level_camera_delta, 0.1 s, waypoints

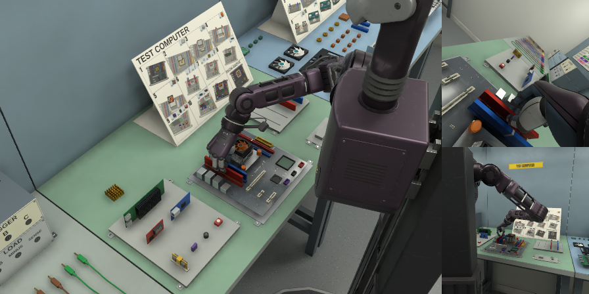R 12 994 883, -1 100 1, -61 0 -79, 2, tips 12 31 104, 20 46 105, 6 46 105, -9 36 47, -18 35 43. Base. Camera 1043, 0 72 70, 100 0 0

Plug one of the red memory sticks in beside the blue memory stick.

R502506502500500500498t508541471i495479489m498479486r500500501l500499501 B500500500
